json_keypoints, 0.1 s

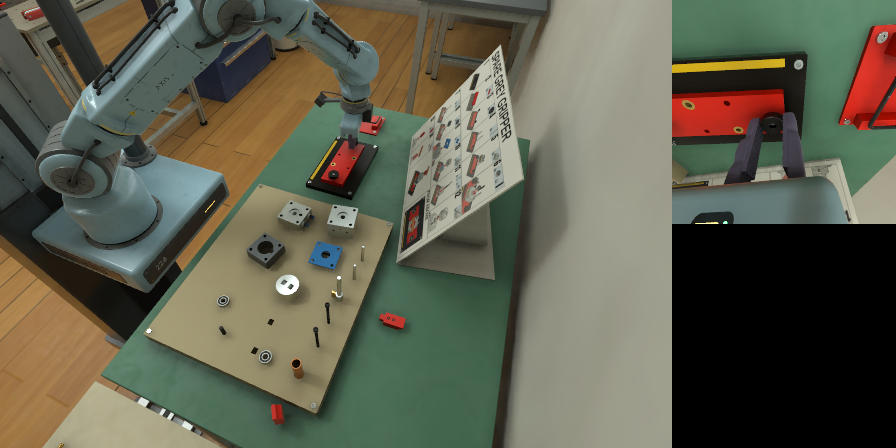R 448 428 17, 0 1 -100, -17 99 1, 23. Base. Camera 712 -303 602, -26 58 -77, 92 38 -2
{"arm": {"points": [447.9, 427.0, 136.9, 451.7, 406.4, 16.8, 444.4, 449.1, 17.1]}, "base": [0.0, 0.0, 0.000]}

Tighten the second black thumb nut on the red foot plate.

{"arm": {"points": [453.7, 426.8, 138.9, 451.3, 417.6, 18.9, 456.9, 437.2, 19.0]}, "base": [0.0, -0.2, 0.000]}
